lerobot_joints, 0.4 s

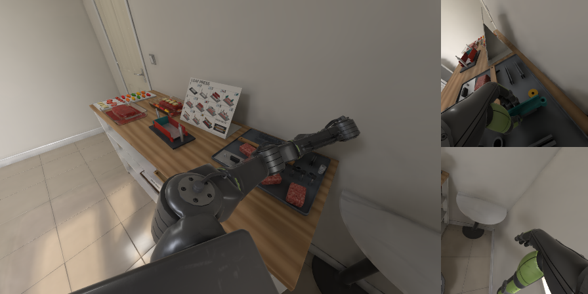R joints 156 72 -91 123 -68 107 -126, 281 -286 365, 0 0 -100, 100 0 0, 96, tips 15 -12 123, 21 106 124, 4 106 125, -13 107 122, -28 104 102. L joints 67 29 -37 50 6 -114 114, 589 475 53, 17 12 -98, 49 -87 -2, 9, tips 15 -34 124, 24 -59 125, 6 -59 125, -10 -42 56, -22 -42 51. Torso joints 395. Base. Head 71 37. Camera 50 82 498, 26 75 -60, 94 -33 0
{"right_j1.pos": 155.5, "right_j2.pos": 72.1, "right_j3.pos": -90.7, "right_j4.pos": 122.8, "right_j5.pos": -67.7, "right_j6.pos": 107.1, "right_j7.pos": -126.0, "right_grip.pos": 100, "right_thumb_x.pos": 15.0, "right_thumb_y.pos": -12.0, "right_thumb_z.pos": 123.1, "right_index_x.pos": 21.1, "right_index_y.pos": 105.6, "right_index_z.pos": 124.2, "right_middle_x.pos": 4.0, "right_middle_y.pos": 106.3, "right_middle_z.pos": 125.3, "right_ring_x.pos": -12.5, "right_ring_y.pos": 106.7, "right_ring_z.pos": 121.6, "right_little_x.pos": -28.1, "right_little_y.pos": 104.4, "right_little_z.pos": 102.2, "left_j1.pos": 66.8, "left_j2.pos": 29.4, "left_j3.pos": -36.6, "left_j4.pos": 50.2, "left_j5.pos": 5.7, "left_j6.pos": -113.7, "left_j7.pos": 114.0, "left_grip.pos": 10, "left_thumb_x.pos": 15.2, "left_thumb_y.pos": -34.3, "left_thumb_z.pos": 124.4, "left_index_x.pos": 24.3, "left_index_y.pos": -58.7, "left_index_z.pos": 125.4, "left_middle_x.pos": 5.9, "left_middle_y.pos": -58.5, "left_middle_z.pos": 125.4, "left_ring_x.pos": -10.4, "left_ring_y.pos": -42.3, "left_ring_z.pos": 56.1, "left_little_x.pos": -22.0, "left_little_y.pos": -41.7, "left_little_z.pos": 50.7, "t1.pos": 395.2, "forward.pos": 0.0, "left.pos": 0.0, "turn_left.pos": 0.0, "pan.pos": 70.9, "tilt.pos": 37.2}

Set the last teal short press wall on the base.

{"right_j1.pos": 155.5, "right_j2.pos": 72.2, "right_j3.pos": -90.8, "right_j4.pos": 122.8, "right_j5.pos": -67.7, "right_j6.pos": 107.1, "right_j7.pos": -126.0, "right_grip.pos": 100, "right_thumb_x.pos": 14.9, "right_thumb_y.pos": -12.0, "right_thumb_z.pos": 123.1, "right_index_x.pos": 21.1, "right_index_y.pos": 105.6, "right_index_z.pos": 124.3, "right_middle_x.pos": 3.9, "right_middle_y.pos": 106.3, "right_middle_z.pos": 125.3, "right_ring_x.pos": -12.6, "right_ring_y.pos": 106.7, "right_ring_z.pos": 121.6, "right_little_x.pos": -28.2, "right_little_y.pos": 104.3, "right_little_z.pos": 102.2, "left_j1.pos": 64.6, "left_j2.pos": 24.5, "left_j3.pos": -22.5, "left_j4.pos": 50.7, "left_j5.pos": -10.0, "left_j6.pos": -114.5, "left_j7.pos": 106.5, "left_grip.pos": 0, "left_thumb_x.pos": 17.0, "left_thumb_y.pos": -52.9, "left_thumb_z.pos": 117.9, "left_index_x.pos": 22.5, "left_index_y.pos": -49.9, "left_index_z.pos": 122.4, "left_middle_x.pos": 5.2, "left_middle_y.pos": -50.2, "left_middle_z.pos": 121.6, "left_ring_x.pos": -10.6, "left_ring_y.pos": -42.5, "left_ring_z.pos": 56.0, "left_little_x.pos": -21.6, "left_little_y.pos": -41.8, "left_little_z.pos": 50.5, "t1.pos": 395.3, "forward.pos": 0.0, "left.pos": 0.0, "turn_left.pos": 0.0, "pan.pos": 70.8, "tilt.pos": 37.2}
